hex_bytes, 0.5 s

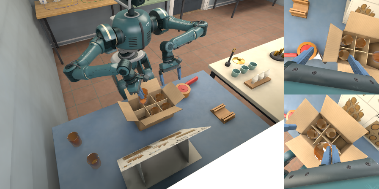R -15 668 595, 37 93 -2, -13 2 -99, 6. L 165 692 738, 18 91 -38, -90 0 -44, 110. Base. Camera 891, -2 74 67, 100 2 0

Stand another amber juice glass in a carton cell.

89E5AE97A8587F475BFFE800800800800800800000800800800
